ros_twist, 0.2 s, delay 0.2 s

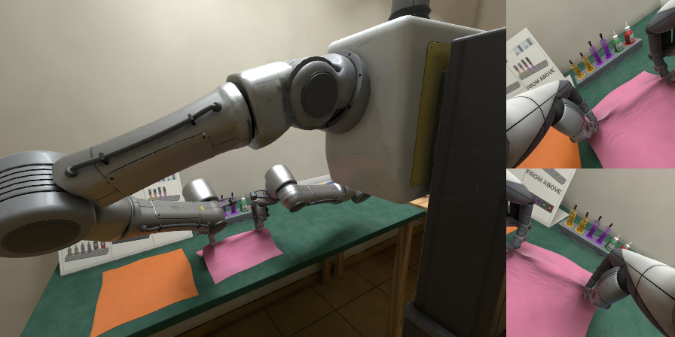R 420 153 67, -2 9 -100, 100 -6 -2, 0, tips 18 45 132, 18 57 134, 7 48 67, -11 47 60. L 431 326 65, -2 -8 -100, -100 7 1, 0, tips 17 -40 133, 19 -55 134, 7 -48 68, -11 -46 60. Base. Camera -238 486 482, 87 -43 -25, -45 -89 -6

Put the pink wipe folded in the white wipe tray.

right_twist: {linear: {x: 0.024, y: -0.004, z: 0.095}, angular: {x: 0.00, y: 0.18, z: 0.05}}
right_gripper: {position: 0.000}
right_thumb: {thumb_x: 0.000, thumb_y: 0.000, thumb_z: 0.000}
right_index: {index_x: 0.000, index_y: 0.000, index_z: 0.000}
right_middle: {middle_x: 0.000, middle_y: 0.000, middle_z: 0.000}
right_ring: {ring_x: 0.000, ring_y: 0.000, ring_z: 0.000}
left_twist: {linear: {x: 0.020, y: -0.002, z: 0.097}, angular: {x: 0.00, y: 0.17, z: 0.04}}
left_gripper: {position: 0.000}
left_thumb: {thumb_x: 0.000, thumb_y: -0.005, thumb_z: 0.001}
left_index: {index_x: 0.000, index_y: 0.000, index_z: 0.000}
left_middle: {middle_x: 0.000, middle_y: 0.000, middle_z: 0.000}
left_ring: {ring_x: 0.000, ring_y: 0.000, ring_z: 0.000}
cmd_vel: {linear: {x: 0.000, y: 0.000}, angular: {z: 0.00}}
